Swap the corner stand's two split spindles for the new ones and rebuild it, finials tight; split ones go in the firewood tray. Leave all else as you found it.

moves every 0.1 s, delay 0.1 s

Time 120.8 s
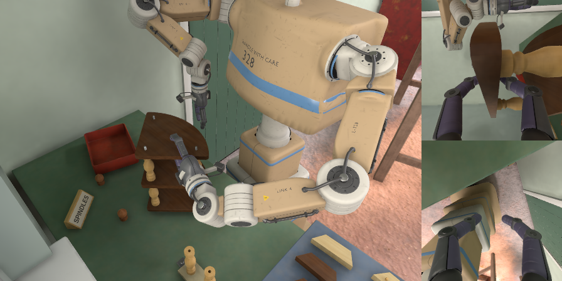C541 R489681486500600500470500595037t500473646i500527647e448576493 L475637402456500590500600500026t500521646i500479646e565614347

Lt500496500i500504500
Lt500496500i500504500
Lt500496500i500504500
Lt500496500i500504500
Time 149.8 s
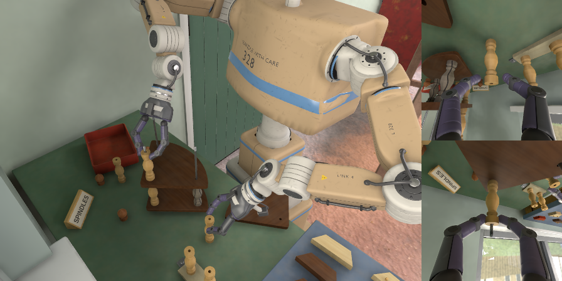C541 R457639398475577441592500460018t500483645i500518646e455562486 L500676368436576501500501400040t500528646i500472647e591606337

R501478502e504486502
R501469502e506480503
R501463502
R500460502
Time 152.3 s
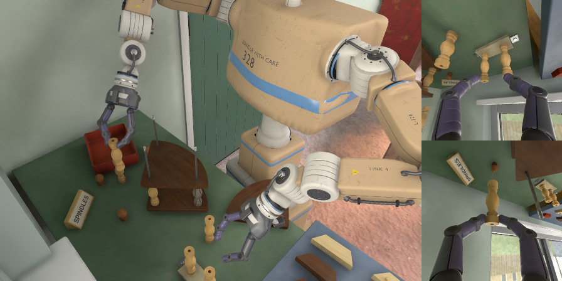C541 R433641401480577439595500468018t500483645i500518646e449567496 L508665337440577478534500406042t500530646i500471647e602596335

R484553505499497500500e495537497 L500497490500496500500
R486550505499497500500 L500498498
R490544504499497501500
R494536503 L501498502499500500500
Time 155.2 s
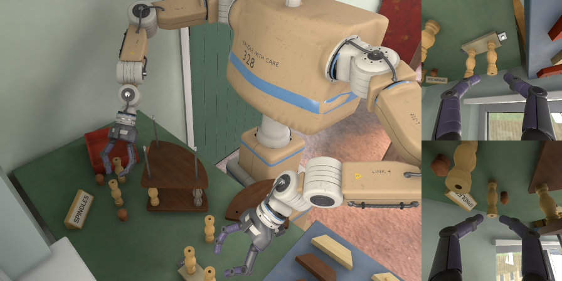C541 R428666413479567429594493466023t500479645i500518645e443587508 L508665334440577476537500407042t500530646i500471647e601596335

R510489539468515491500e499536569
R517490541463520489500e509550564
R525486538463524488500
R537487537464527485500
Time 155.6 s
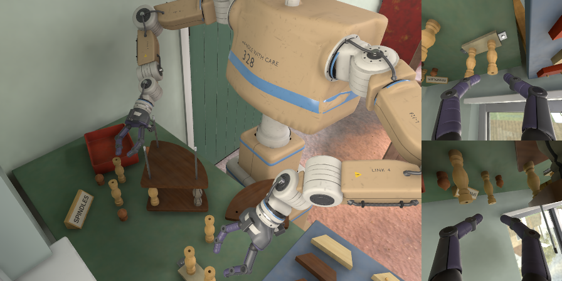C541 R435661427467536413580461454033t500475646i500524647e446605533 L508665335441577476537500407042t500530646i500471647e602596335

R544488536465529482500
R546497537467527476500e553579510
R544505534470519471500e560565520
R542509523473506471500e548538527
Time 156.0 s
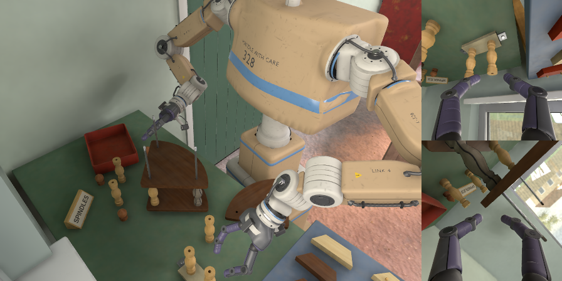C541 R453659441444514418541419458033t500475646i500525647e465634541 L508665334440577476537500407042t500530646i500471647e601596335

R541511510475493474500e526514523
R540512498478482476500e504497513
R539512492482476478500
R531510491487478483500
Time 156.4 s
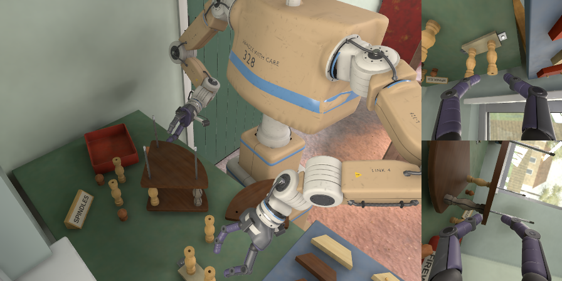C541 R472664441469503405508401494034t500475646i500525647e470636548 L508665334441577476537500407042t500530646i500471647e601596335

R522508494492483487500
R513504498497490493500
R505500500499496498500
hold
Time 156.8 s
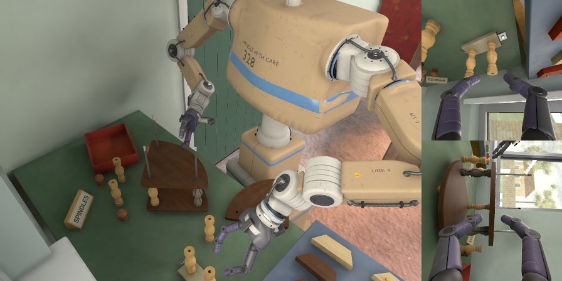C541 R476666440481500402500400500034t500475646i500525647e469634548 L508665334441577476537500407042t500530646i500471647e601596335

hold
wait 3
R500499500
hold
hold
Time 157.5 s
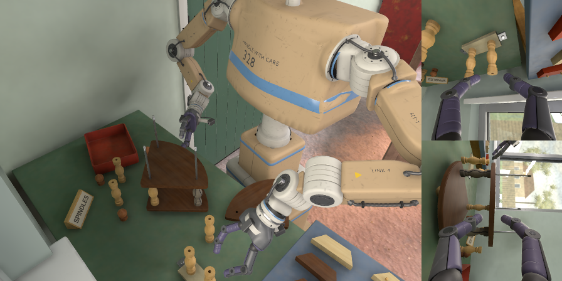C541 R476666439481500402500400500034t500475646i500525647e468634547 L508665334441577476537500407042t500530646i500471647e601596335

hold
R499498490
R497498480
R495499474
R495499473
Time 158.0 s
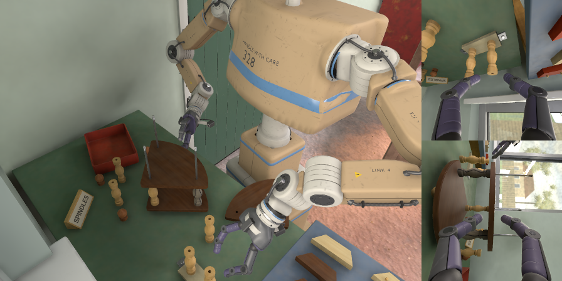C541 R475666434481500402500400500034t500475646i500525647e468636542 L508665334441577476537500407042t500530646i500471647e601596335

R496499476
R496499480
R497498482
R497498485e497501484
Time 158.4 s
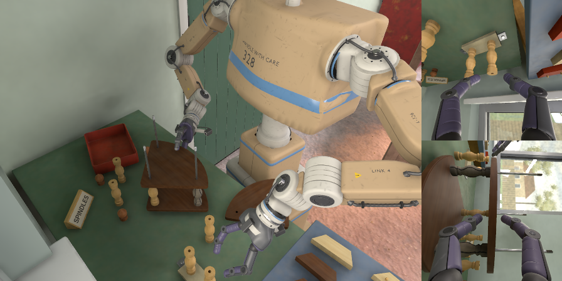C541 R473666423481500402500400500034t500475646i500525647e468638535 L508665334441577476537500407042t500530646i500471647e601596335

R499499491
hold
R500499501
hold
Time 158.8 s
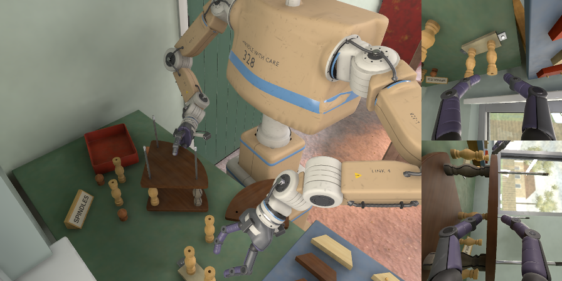C541 R473666420481500402500400500034t500475646i500525647e467638532 L508665334440577476537500407042t500530646i500471647e601596335

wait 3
R500499502
hold
R501499502
hold
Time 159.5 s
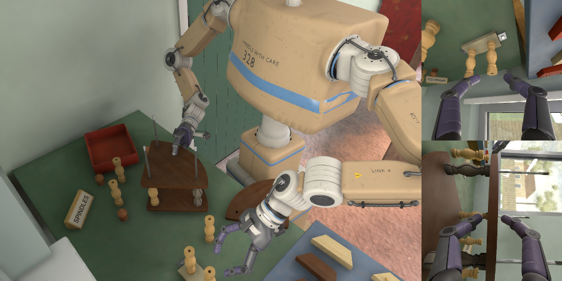C541 R472666420481500402500400500034t500475646i500525647e467638532 L508665334441577476537500407042t500530646i500471647e601596335

hold
Rt500504500i500495500
hold
Rt500504500i500495500
Rt500504500i500495500
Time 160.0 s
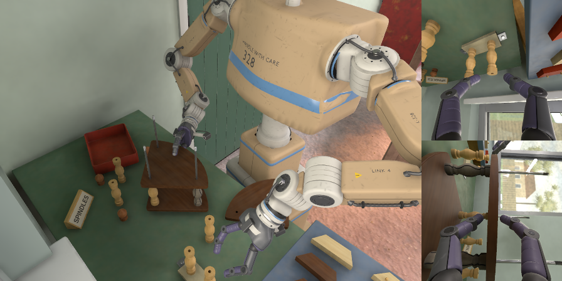C541 R473666420481500402500400500026t500478646i500521647e467638532 L508665334441577476537500407042t500530646i500471647e601596335

Rt500504500i500495500
Rt500504500i500495500
Rt500504500i500495500
Rt500504500i500495500
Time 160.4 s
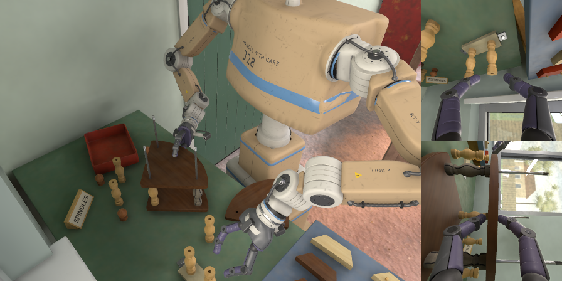C541 R473666420481500402500400500017t500483646i500516647e467638532 L508665334441577476537500407042t500530646i500471647e601596335

Rt500504500i500495500
Rt500504500i500494500
Rt500504500i500499499
Rt500505498i500490496
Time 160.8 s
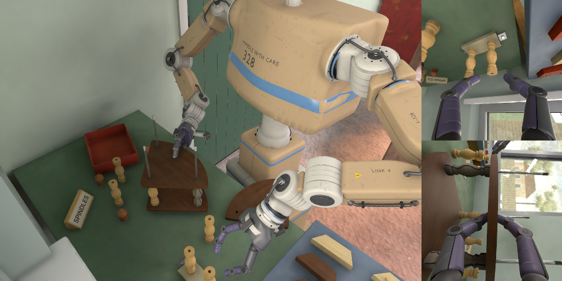C541 R473666420481500402500400500008t500488646i500513647e467638532 L508665334441577476537500407042t500530646i500471647e601596335

Rt500517492i500473485
Rt500527484i500458472
R500498501498500500500t500530480i500455466
R500496501496500501500t500530481i500456467
R501495501494500502500
R501494502494500501500t500529482
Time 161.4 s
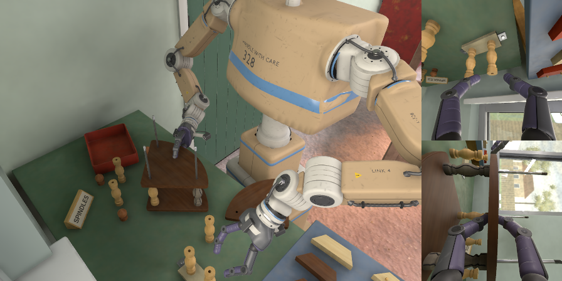C541 R472665420481496402501400503005t500489645i500511646e469639532 L508665334441577476537500407042t500530646i500471647e601596335

R500495502495500501500
hold
hold
R501489500
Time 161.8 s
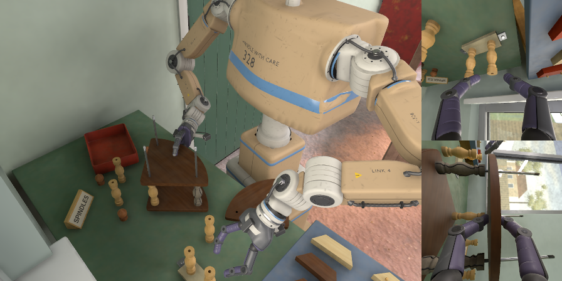C541 R472664420481491402502400509005t500489645i500511646e469640531 L508665334440577476537500407042t500530646i500471647e601596335

R501479500
R500473501
R500470502
R500468501e487488503
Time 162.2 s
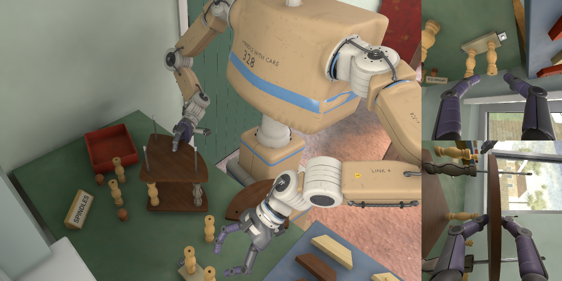C541 R473656420481491402502400508005t500489645i500511646e466637534 L508665334440577476537500407042t500530646i500471647e601596335

R500469501e488488501
R500469501e490489502
R500468501e491489502
R501468501e491490501
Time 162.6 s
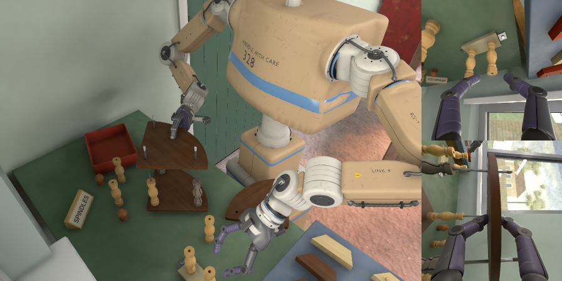C541 R472641420481492402502400508005t500489645i500511646e461632535 L508665334441577476537500407042t500530646i500471647e601596335

R501468501e491490500
R500468501
R501470502
R503476504
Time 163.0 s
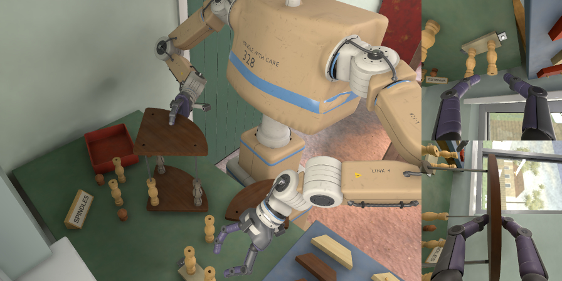C541 R472630420481491402502400508005t500489645i500511646e458628535 L508665334441577476537500407042t500530646i500471647e601596335

R506485507499499500500
R511498512499497499500
R516511518499495500500
R523522526500493500500
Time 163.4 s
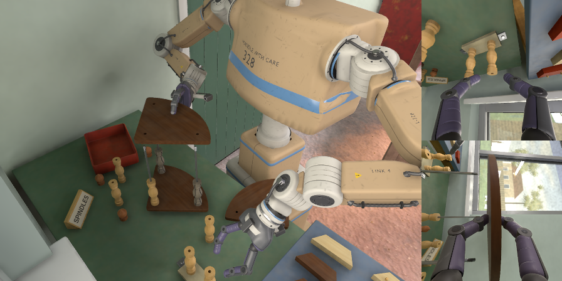C541 R476627423484491402501400509005t500489645i500511646e459627540 L508665334440577476537500407042t500530646i500471647e601596335

R529531533500491500500e509499526
R530536536499491500500
R530540537499493500500
R527541537499495500500
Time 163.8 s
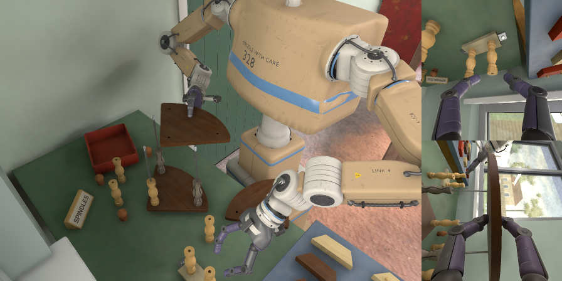C541 R489643439497491400500400509005t500489645i500511646e464628551 L508665334440577476537500407042t500530646i500471647e601596335

R523541537
R514543537500504500500
R504543536500510500500e527518508
R491543535500517501500
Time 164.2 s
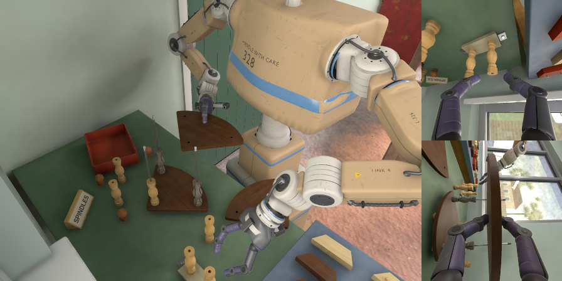C541 R495659453494491401500400509005t500490645i500511646e474633557 L508665334441577476537500407042t500530646i500471647e601596335

R480541532500523501500e547526506
R478541532500527500500e562528508
R480543532500529499500e573527503
R485542527500525500500e571523492
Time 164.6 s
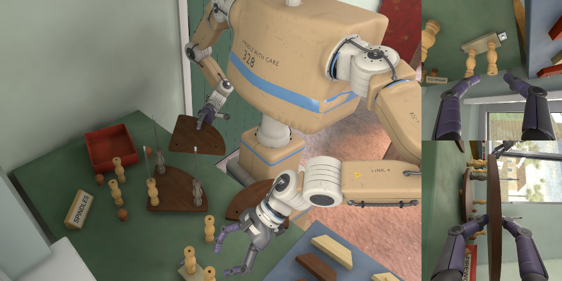C541 R487678467463490408504400509005t500490645i500511646e498644560 L508665334441577476537500407042t500530646i500471647e601596335

R491539519501518500500e560517484
R495534511501510499500e545514480
R497529505e530510478
R499521502501502499500e520507482
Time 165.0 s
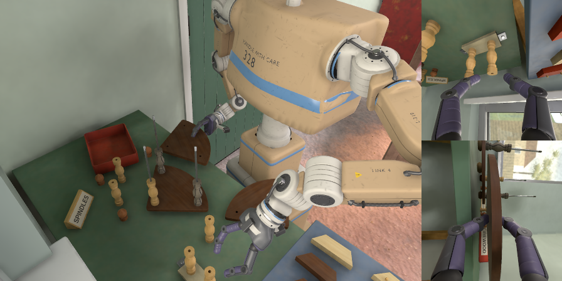C541 R483694474445490417505400508005t500490645i500511646e518650552 L508665334441577476537500407042t500530646i500471647e601596335

R500512501e512504488
R500505501e505502495
hold
hold
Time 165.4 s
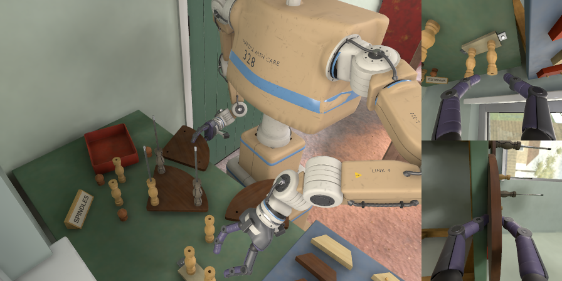C541 R483699474444491418505400507005t500490645i500511646e521651549 L508665334441577476537500407042t500530646i500471647e601596335

hold
Rt500515493i500474487
Rt500501500i500499500
Rt500498500i500502500
Rt500496500i500504500
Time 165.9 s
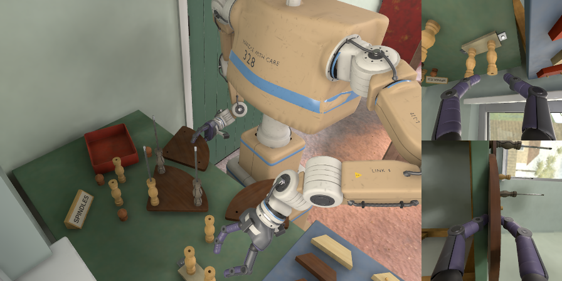C541 R483699474443492418505400507009t500487645i500513647e521651549 L508665334440577476537500407042t500530646i500471647e601596335

Rt500490500i500511499
Rt500487500i500512499
Rt500491501i500509500
Ri500504500
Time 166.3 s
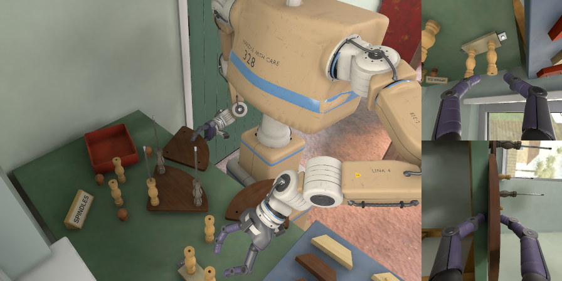C541 R483699474443491418505400507031t500475646i500523646e521651549 L508665334441577476537500407042t500530646i500471647e601596335

hold
Rt500501500
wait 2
R508499510501500499500t500495500i500505500
R515498521502501498500
R521498529503501498500
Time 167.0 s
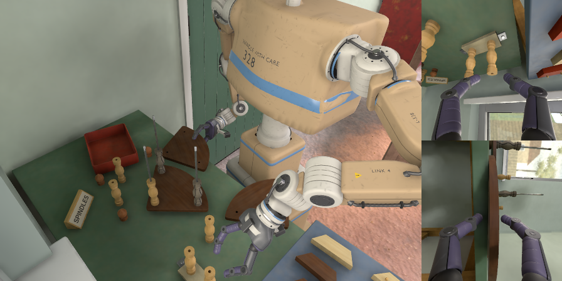C541 R487699480442494418503400505040t500471646i500528647e523650553 L508665334440577476537500407042t500530646i500471647e601596335

R524497532504500498500e514486524
R521492528503500498500e512483526
R514486520502501498500e505483526
R508475510e493483528
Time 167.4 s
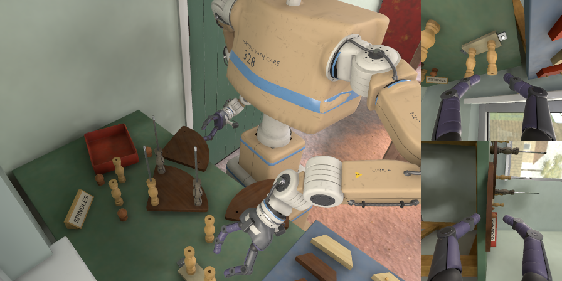C541 R494695490442500419500400500042t500470646i500529647e527643563 L508665334441577476537500407042t500530646i500471647e601596335

R502465503e483482528
R498464497503498502500
R494468490507495505500
R489476479512491509500
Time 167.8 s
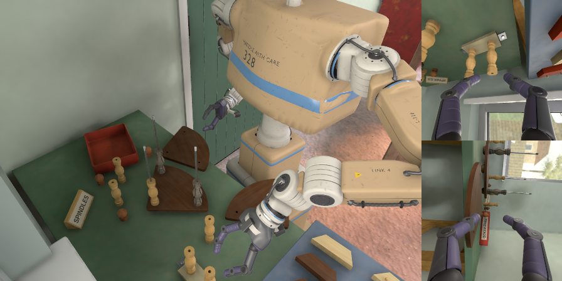C541 R493682488444504417503400494042t500470646i500529647e516635575 L508665334441577476537500407042t500530646i500471647e601596335

R484484469518486513500
R480488457524479519500
R480489448527473523500
R485486443526468524500
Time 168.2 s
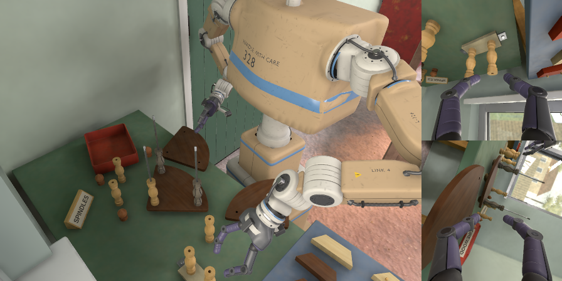C541 R486677470466521408533411468042t500470646i500529647e494630575 L508665334441577476537500407042t500530646i500471647e601596335

R491483441524464525500
R496481441520461526500
R498480441517460526500
R495479443514463525500
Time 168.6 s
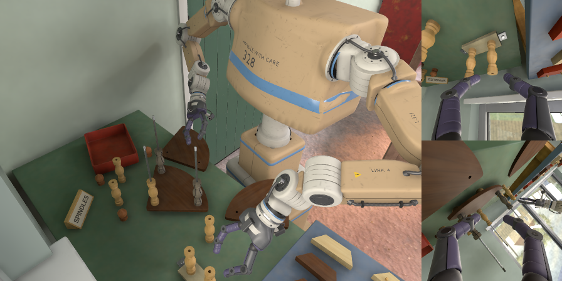C541 R486670444504542409578442476042t500470646i500529647e470627561 L508665334441577476537499407042t500530646i500471647e601596335

R491478443513466525500
R488477443512470524500
R490477445511474523500e462468408
R500482448511475523500
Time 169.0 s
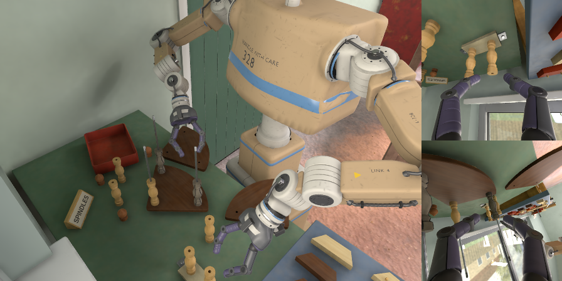C541 R482662420523561424597476510042t500470646i500529647e451619527 L508665334441577476537499407042t500530646i500471647e601596335

R510489454511477522500
R513493464508481518500
R511496476506487512500
R506497489503493506500
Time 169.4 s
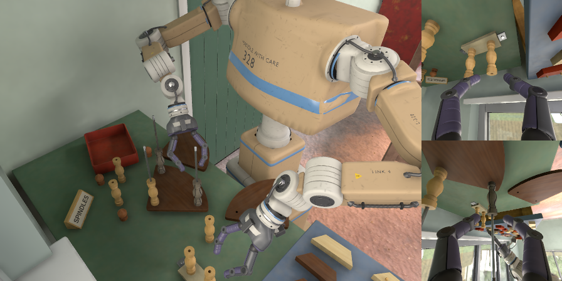C541 R487660405524576439594498535042t500470646i500529647e450608498 L508665334441577476537500407042t500530646i500471647e601596335

hold
hold
hold
R502506496t500501500i500499500
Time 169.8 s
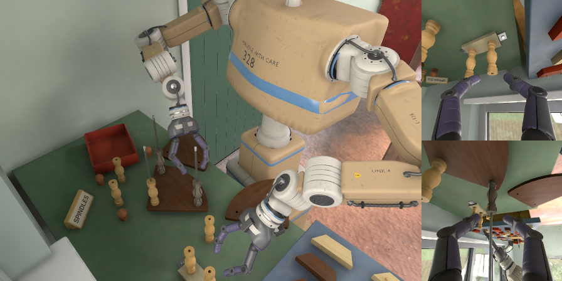C541 R487660404524577440593500537042t500470646i500529647e450607496 L508665334440577476537500407042t500530646i500471647e601596335

R504512492t500507499i500491498
R505514491t500501500i500499500
R505513491t500509498i500487497
R504511492t500498500i500502501
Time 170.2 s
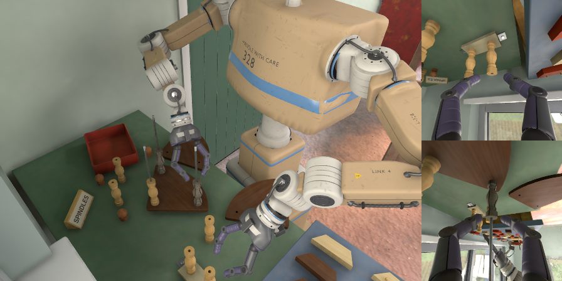C541 R489666399524577440593499537033t500474646i500524646e453610493 L508665334441577476537500407042t500530646i500471647e601596335

R503509494
R502505497t500496501
R501501500500500501500
hold
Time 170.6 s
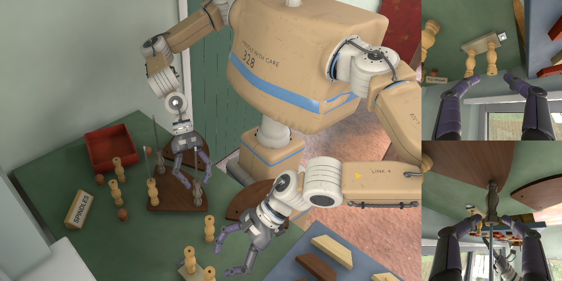C541 R489669397524577440593500537036t500473646i500526647e455611491 L508665334441577476537500407042t500530646i500471647e601596335

hold
hold
Rt500505500i500495500
hold
Rt500505500i500495500
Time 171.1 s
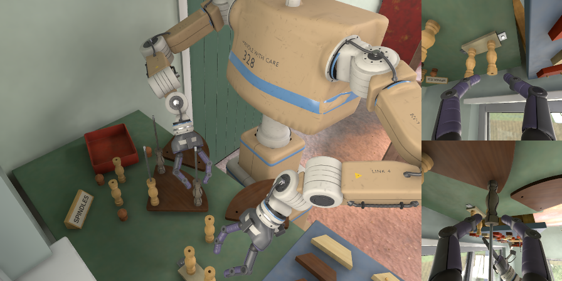C541 R489669397524577440593500537030t500476646i500523647e455611491 L508665334440577476537500407042t500530646i500471647e601596335

Rt500505500i500495500
Rt500505500i500495500
Rt500505500i500495500
Rt500501500i500498500
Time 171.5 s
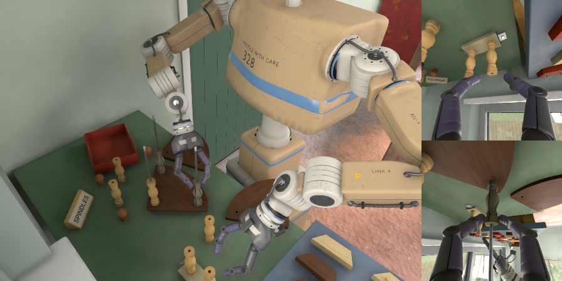C541 R489669397524577440593500537022t500481646i500519647e455611491 L508665334440577476537500407042t500530646i500471647e601596335

Rt500507497i500488495
Rt500514494i500478490
Rt500519491i500472486
Ri500473487
Rt500519492
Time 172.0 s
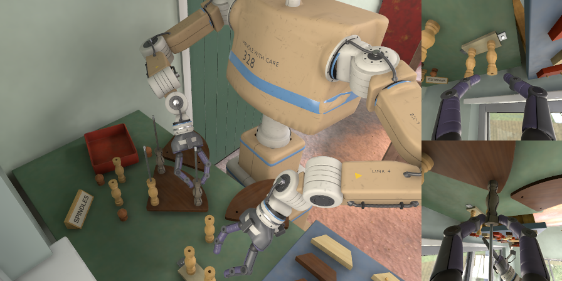C541 R489669397524577441593500537018t500482645i500518646e455611491 L508665334440577476537500407042t500530646i500471647e601596335

R501498501t500518492i500473487
R501497501
R500494501
R500486501
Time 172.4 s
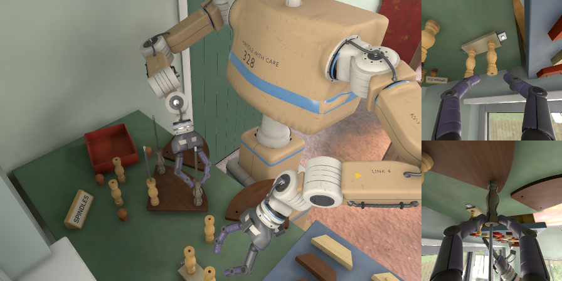C541 R489667397524577441593500537018t500483645i500518646e455611491 L508665334440577476537500407042t500530646i500471647e601596335

R500476502
R501467502
R500461501
R501458501
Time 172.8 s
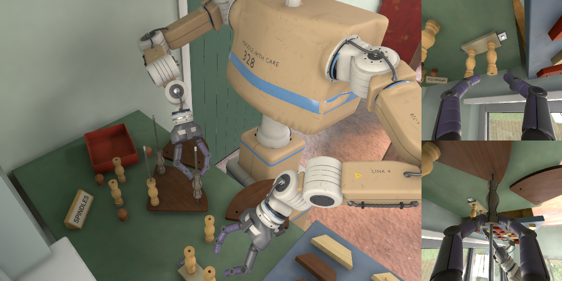C541 R489655397523577440593500537018t500483645i500518646e453604489 L508665334440577476537500407042t500530646i500471647e601596335

R501458501
R500457501
R501457501
R501457501
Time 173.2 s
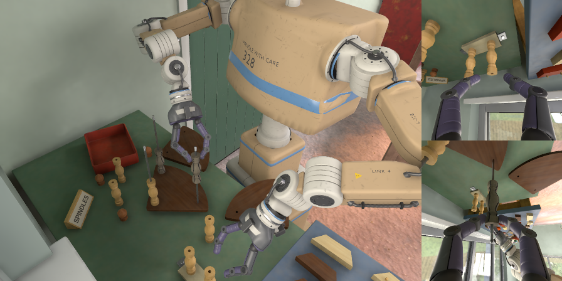C541 R489638397524577440593500537018t500483645i500518646e451593487 L508665334440577476537500407042t500530646i500471647e601596335

R501458501
R500459502e500468498 Le498500500
R500457502e501461500
R500458502e502455504
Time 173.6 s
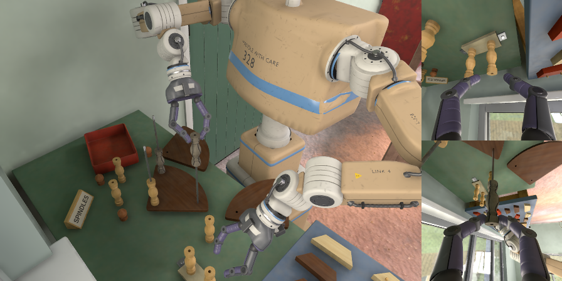C541 R489620397523577440593500537018t500483645i500518646e452578486 L508665334440577476537500407042t500530646i500471647e601596335

R501460501e504462503
R500467501e505476500
R500476501e504485500
R500486501
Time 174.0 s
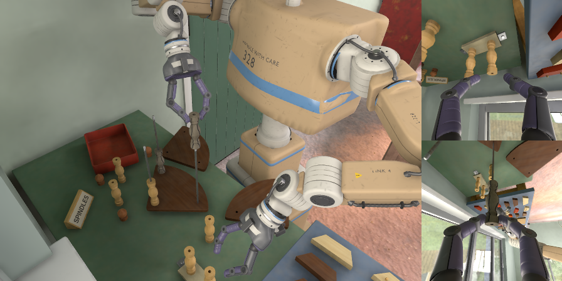C541 R489606397524577440593500537018t500483645i500518646e453566487 L508665334441577476537500407042t500530646i500471647e601596335

hold
R501499502
hold
R500498502
R499495504
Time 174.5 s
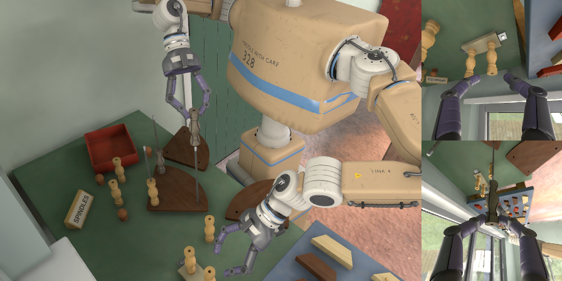C541 R489605397524577441593500537018t500483645i500518646e454565487 L508665334440577476537500407042t500530646i500471647e601596335

R497494507501502499500e499492506
R492499515503505498500e496492512
R485505523505508498500e493495517
R476510534508512497500e490495526
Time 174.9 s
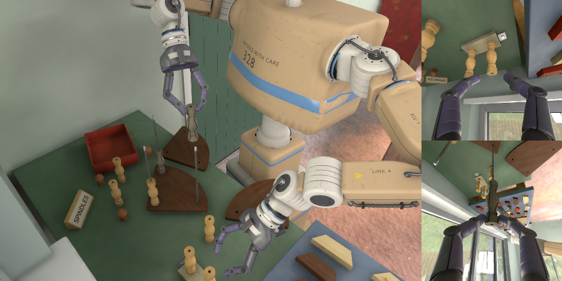C541 R484606404520579443596496528018t500483645i500518646e452562492 L508665334440577476537500407042t500530646i500471647e601596335

R470514542509515496500e489495532
R468515546510517496500e489494537
R468516548511518496500e492493536
R468516547510518497500e495494534
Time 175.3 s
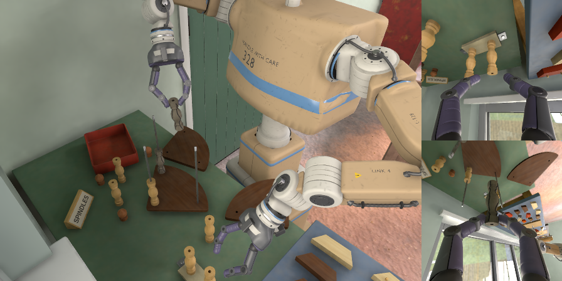C541 R470613423512586450599488502018t500483645i500518646e447560507 L508665334440577476537500407042t500530646i500471647e601596335

R467518545510519497500e496497533
R464519543509519497500e499495530
R463521541509519498500
R461524538508520499500e498504521
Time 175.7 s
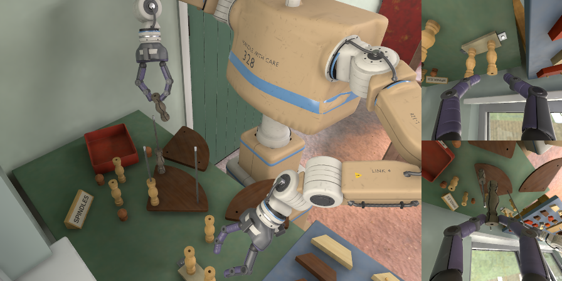C541 R456621439503591459596485475018t500483645i500518646e446559522 L508665334440577476537500407042t500530646i500471647e601596335

R461526534508520499500e499504516
R458528531507521500500e499505511
R458529528507520500500e497511506
R457530526506520501500
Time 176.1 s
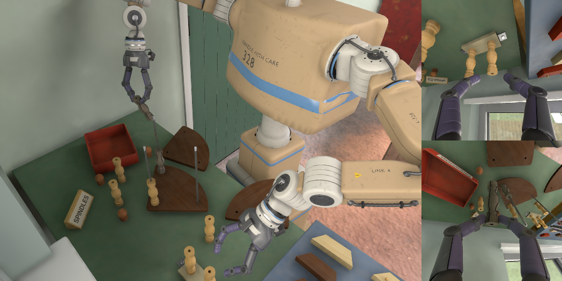C541 R438634452494595469584488447018t500483645i500518646e445562528 L508665334440577476537500407042t500530646i500471647e601596335

R457531525506520501500
R457531525505521502500
R458531525505521503500
R459530524504520503500
